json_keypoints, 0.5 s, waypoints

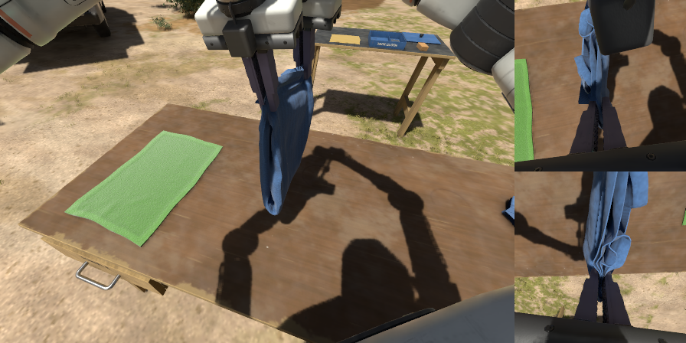R 630 -293 1161, 21 -28 -94, 76 65 -2, 7. L 496 -156 1171, 18 -30 -94, -63 -77 12, 8. Base. Head -17 46. Camera 147 -24 1371, 66 -21 -72, -30 -95 0
{"right": {"points": [604.4, -259.6, 1274.0, 619.4, -301.5, 1161.7, 640.2, -283.7, 1161.2]}, "left": {"points": [474.6, -119.8, 1283.7, 487.6, -166.2, 1172.9, 505.1, -145.0, 1169.5]}, "base": [0.0, 0.0, 0.000], "head": [-0.301, 0.801]}

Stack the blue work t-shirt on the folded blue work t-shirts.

{"right": {"points": [604.4, -260.2, 1273.7, 620.3, -301.6, 1161.5, 639.7, -285.1, 1161.0]}, "left": {"points": [474.4, -120.3, 1283.4, 487.9, -166.0, 1172.5, 504.4, -146.1, 1169.3]}, "base": [0.5, 0.0, 0.000], "head": [-0.294, 0.801]}
